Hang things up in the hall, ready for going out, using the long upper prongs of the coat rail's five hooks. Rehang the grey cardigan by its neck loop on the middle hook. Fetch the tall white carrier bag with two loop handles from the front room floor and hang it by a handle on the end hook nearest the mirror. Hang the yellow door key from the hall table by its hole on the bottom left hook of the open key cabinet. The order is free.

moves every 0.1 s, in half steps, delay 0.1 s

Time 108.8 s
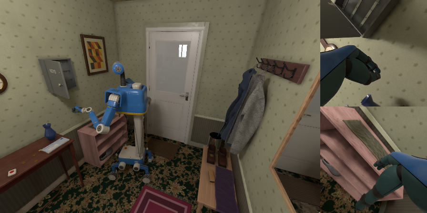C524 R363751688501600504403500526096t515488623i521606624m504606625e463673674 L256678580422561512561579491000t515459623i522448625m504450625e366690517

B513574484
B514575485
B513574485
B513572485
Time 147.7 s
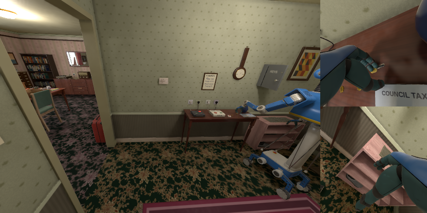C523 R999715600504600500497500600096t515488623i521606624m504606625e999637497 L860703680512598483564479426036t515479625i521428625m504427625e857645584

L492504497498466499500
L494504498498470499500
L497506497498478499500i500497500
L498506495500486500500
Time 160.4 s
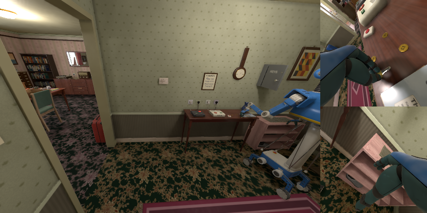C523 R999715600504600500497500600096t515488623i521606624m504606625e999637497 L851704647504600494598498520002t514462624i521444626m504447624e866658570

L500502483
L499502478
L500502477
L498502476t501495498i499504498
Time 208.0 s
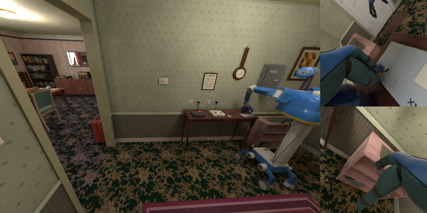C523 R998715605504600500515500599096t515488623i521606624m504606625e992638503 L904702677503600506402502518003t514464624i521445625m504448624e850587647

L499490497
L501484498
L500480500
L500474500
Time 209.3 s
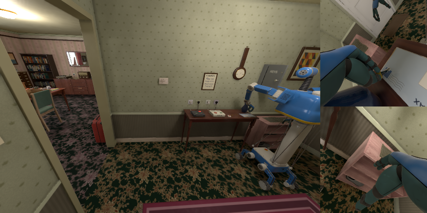C523 R998715605504600500515500599096t515488623i521606624m504606625e992638503 L904693677503600506402502518003t514464624i521445625m504448624e849578646

L497492497503496497500
L493488495504492495500
L489484494505486493500
L486478491505482491500
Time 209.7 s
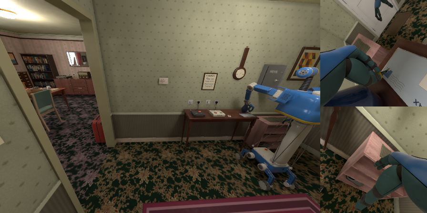C523 R998715605504600500515500599096t515488623i521606624m504606625e992638503 L903691677505600508401504514002t514464624i521445625m504448624e846578645

L484474490508478488500
L484472490510474484500
L482474491510472484500
L479476493512470483500
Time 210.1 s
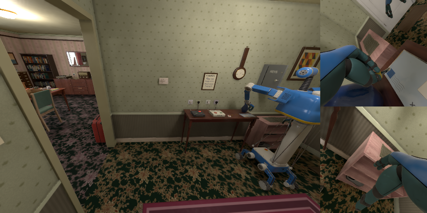C523 R998715605504600500515500599096t515488623i521606624m504606625e992638503 L900687675512598515401513498002t514464624i521445625m504448624e832578639

L479476493512470483500
L479480493512470483500
L480482495510470482500
L480488495510470482500
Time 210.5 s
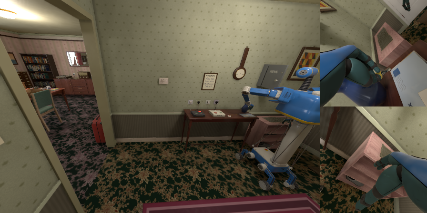C523 R998715605504600500515500599096t515488623i521606624m504606625e992638503 L897682675519595527406525478002t514464624i521445625m504448624e813588626

L480488497512468483500
L482488498512468483500
L480488497512468483500
L482488498512470483500
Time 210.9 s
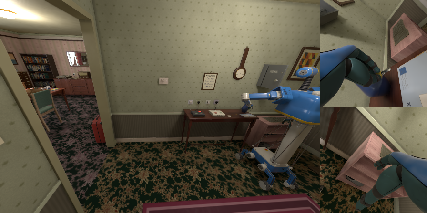C523 R998715605504600500515500599096t515488623i521606624m504606625e992638503 L892680675522590538416538460002t514464624i521445625m504448624e801607607

L484488498512470483500
L484488498512468483500
L482490498512468483500
L482490498512468483500
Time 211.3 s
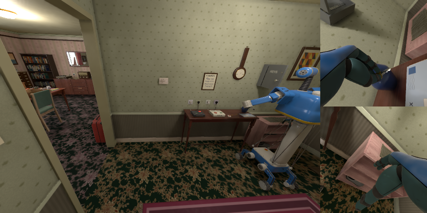C523 R998715605504600500515500599096t515488623i521606624m504606625e992638503 L888678675523584550432550447002t514464624i521445625m504448624e800626588

L484488497514468484500
L484490498514468484500
L484490498512468483500
L484490498512468483500
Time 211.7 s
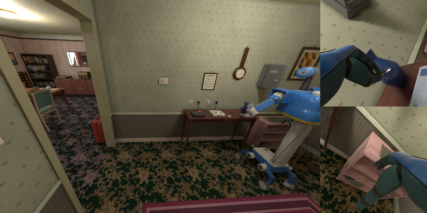C523 R998715605504600500515500599096t515488623i521606624m504606625e992638503 L884676675520576562452563439002t514464624i521445625m504448624e809644569

L484488498512468485500
L484488498512468485500
L485488499512468485500
L488492498512472485500
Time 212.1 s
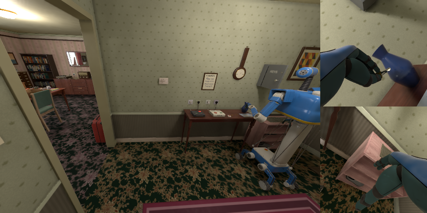C523 R998715605504600500515500599096t515488623i521606624m504606625e992638503 L880674675513569572474572436002t514464624i521445625m504448624e827659553

L488492498509474486500
L489492500508478488500
L491492501507482492500
L494496500504488495500
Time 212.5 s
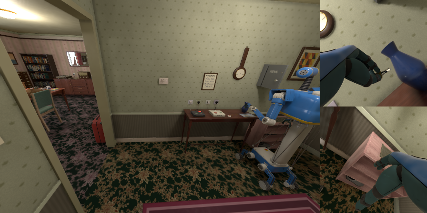C523 R998715605504600500515500599096t515488623i521606624m504606625e992638503 L877672676506563578492578438002t514464624i521445625m504448624e849666544

L496496499503492497500
hold
L500498500501498498500
hold
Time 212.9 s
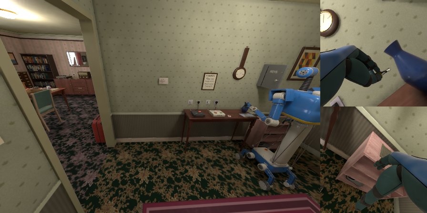C523 R998715605504600500515500599096t515488623i521606624m504606625e992638503 L876672676503561579497579439002t514464624i521445625m504448624e858667542

hold
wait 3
L502498501
hold
hold
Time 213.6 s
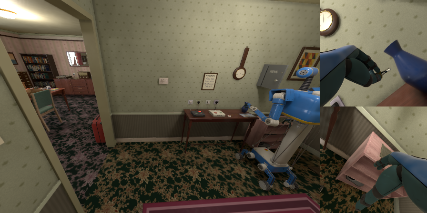C523 R998715605504600500515500599096t515488623i521606624m504606625e992638503 L877672676503562579497579439002t514464624i521445625m504448624e858667542

hold
B500499500
B499494502
B497487504
B496480507
B495473509
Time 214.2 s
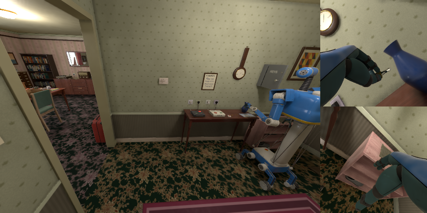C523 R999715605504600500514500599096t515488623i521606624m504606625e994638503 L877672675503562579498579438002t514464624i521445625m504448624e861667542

B494466511
B492460513
B491454515
B490449517
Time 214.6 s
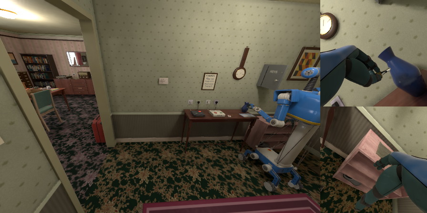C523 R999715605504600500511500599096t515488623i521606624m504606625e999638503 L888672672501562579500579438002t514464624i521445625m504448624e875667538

B490445518
B489441520
B488435521
B488432522
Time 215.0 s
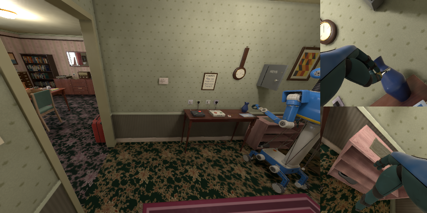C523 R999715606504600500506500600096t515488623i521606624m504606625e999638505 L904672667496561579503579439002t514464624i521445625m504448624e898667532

B488430523
B487427524
B486426525
B486425525
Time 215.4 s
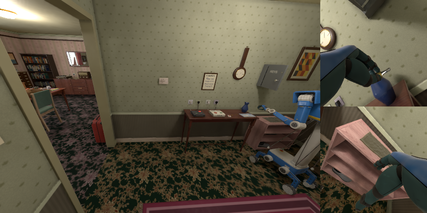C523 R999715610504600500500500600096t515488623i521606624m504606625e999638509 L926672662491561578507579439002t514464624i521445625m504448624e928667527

B485425526
B484425526
B485429524
B486429523
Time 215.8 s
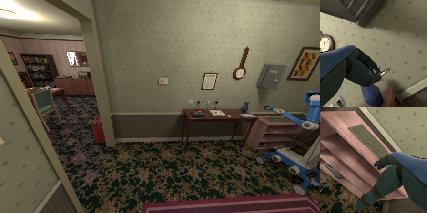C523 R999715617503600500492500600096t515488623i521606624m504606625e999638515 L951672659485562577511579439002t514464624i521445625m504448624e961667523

B488432523
B489434522
B490439518
B491441518
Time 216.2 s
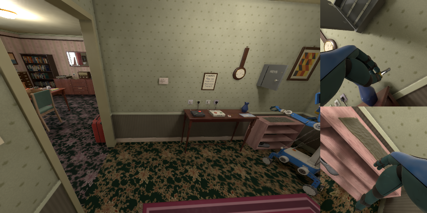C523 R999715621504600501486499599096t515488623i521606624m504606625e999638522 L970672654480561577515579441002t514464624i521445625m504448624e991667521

B492447517
B492452516
B493458514
B494465512
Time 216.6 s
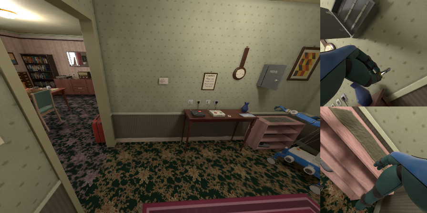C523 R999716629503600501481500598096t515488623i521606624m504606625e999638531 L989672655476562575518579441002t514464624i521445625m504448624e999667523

B495472509
B495478507
B497485505
B498492503
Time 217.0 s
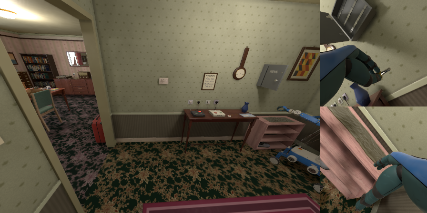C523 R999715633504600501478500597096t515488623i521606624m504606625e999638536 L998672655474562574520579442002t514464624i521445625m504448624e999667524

hold
hold
hold
hold
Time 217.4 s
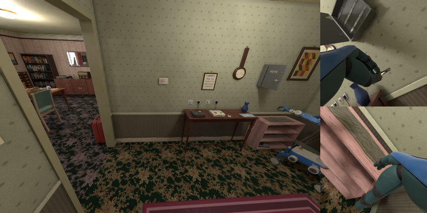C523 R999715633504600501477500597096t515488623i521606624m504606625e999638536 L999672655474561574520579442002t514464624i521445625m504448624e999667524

hold
hold
L499490504
L495480507
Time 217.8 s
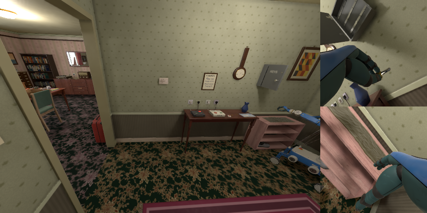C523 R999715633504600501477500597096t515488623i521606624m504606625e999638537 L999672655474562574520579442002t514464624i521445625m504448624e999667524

L492464512
L490452518
L487436525
L485422531
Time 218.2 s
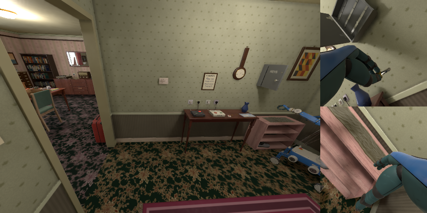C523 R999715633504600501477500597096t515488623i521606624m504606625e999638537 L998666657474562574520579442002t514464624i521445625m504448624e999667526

L482410534
L479402537500502500500
L478396539
L480394540e420478578
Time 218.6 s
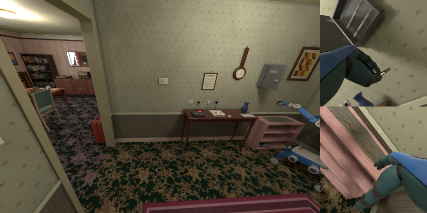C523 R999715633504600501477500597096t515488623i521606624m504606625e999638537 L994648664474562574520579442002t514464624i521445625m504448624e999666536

L480398540e427472580
L480396540
L480396540
L482398540
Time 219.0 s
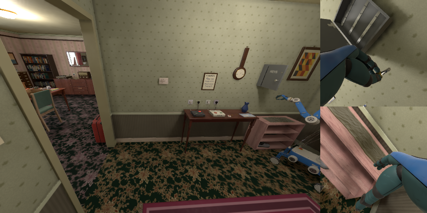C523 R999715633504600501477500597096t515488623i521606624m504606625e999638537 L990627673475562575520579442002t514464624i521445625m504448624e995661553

L480396540
L480394540
L480396540502502501500e453434579
L480396538
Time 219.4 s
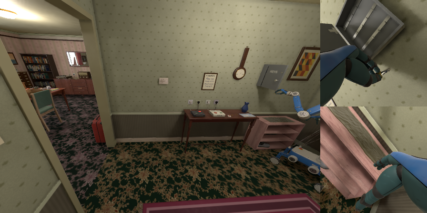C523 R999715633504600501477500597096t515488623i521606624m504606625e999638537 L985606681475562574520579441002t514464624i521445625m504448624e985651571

L480396538
L480394538500500500500
L479400535
L477404534
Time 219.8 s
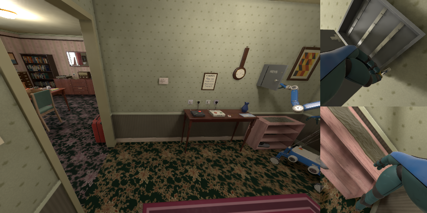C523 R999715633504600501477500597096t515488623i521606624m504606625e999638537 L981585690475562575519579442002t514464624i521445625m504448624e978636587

L472408532
L468412531
L465420528
L463430527
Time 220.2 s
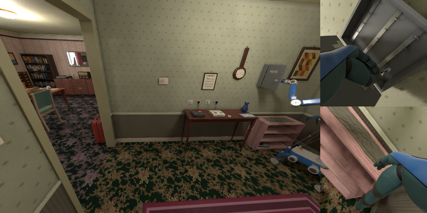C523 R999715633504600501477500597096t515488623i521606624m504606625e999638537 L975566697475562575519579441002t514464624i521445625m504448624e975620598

L460444528
L464462530
L467480533
L473496535
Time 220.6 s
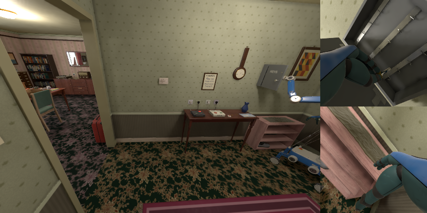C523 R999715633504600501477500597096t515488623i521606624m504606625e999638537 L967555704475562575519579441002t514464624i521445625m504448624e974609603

L480512540
L485522542
L488528540
L489528537
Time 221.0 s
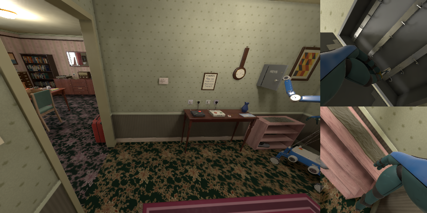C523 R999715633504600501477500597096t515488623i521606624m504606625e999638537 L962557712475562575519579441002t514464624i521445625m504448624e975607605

L490524528
L492518523
L495510515
L499506508
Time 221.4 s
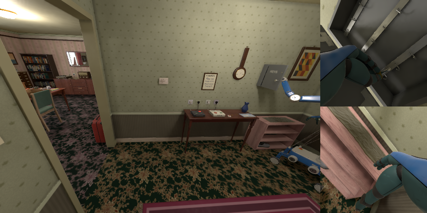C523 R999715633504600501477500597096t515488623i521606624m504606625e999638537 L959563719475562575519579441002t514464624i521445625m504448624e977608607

R501498498 L501502503
L502498501500502500500
L501496498
hold
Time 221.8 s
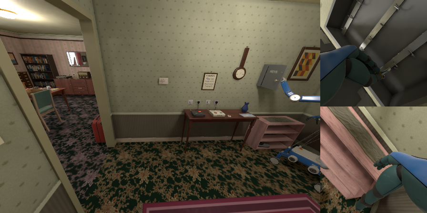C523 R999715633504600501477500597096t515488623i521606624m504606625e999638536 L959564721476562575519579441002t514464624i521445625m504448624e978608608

hold
L500496500
L499498504
L497500509
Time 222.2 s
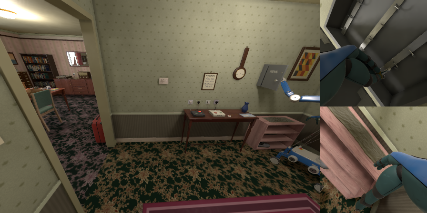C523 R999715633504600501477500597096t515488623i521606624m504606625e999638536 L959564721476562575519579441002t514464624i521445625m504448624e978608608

L494502511
L496502511500498500500
L497504509
L500502506
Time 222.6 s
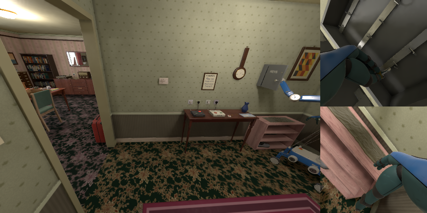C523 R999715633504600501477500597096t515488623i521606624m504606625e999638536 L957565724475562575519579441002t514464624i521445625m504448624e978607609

L499502504
hold
hold
L503496497
hold
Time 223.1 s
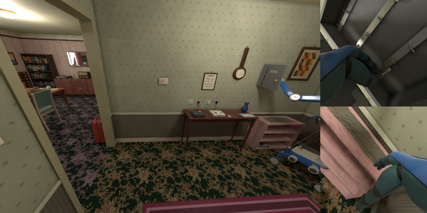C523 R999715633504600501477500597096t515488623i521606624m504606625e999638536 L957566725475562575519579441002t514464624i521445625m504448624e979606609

hold
hold
L501496496
hold
hold
L501496496
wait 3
